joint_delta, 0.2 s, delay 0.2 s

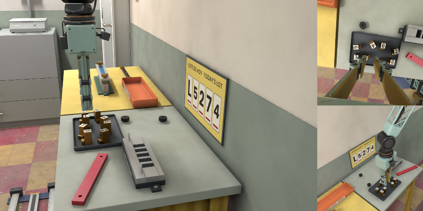R joints 29 41 109 -1 31 -118, 667 -360 105, -2 0 -100, -100 0 2, 28. Torso joints 163. Camera -301 -327 443, 90 -25 -35, -27 -96 0

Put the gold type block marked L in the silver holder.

R501501502513489484500
